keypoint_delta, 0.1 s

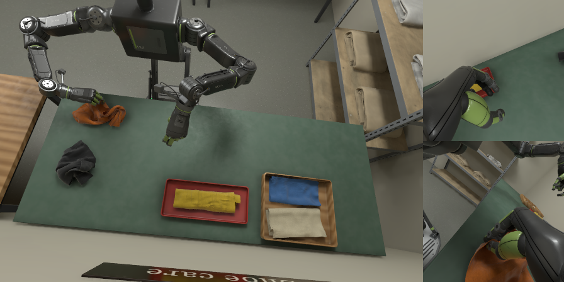R -500 972 551, 39 92 2, 92 -39 1, 0, tips 14 41 124, 25 48 125, 6 49 126, -10 43 56, -22 42 51. L -115 765 296, -35 94 3, 10 1 100, 33, tips 15 -23 124, 24 -71 126, 6 -71 125, -10 -40 66, -22 -39 60. Base. Camera 1005, 8 94 33, 100 -8 0

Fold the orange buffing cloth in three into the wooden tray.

R498480498501500501501500500t507540477i493482490m497480487r500500500l501499501 L503500502494498513491498486t500507500i500493500m500493500r500500500l500500500 B500500500
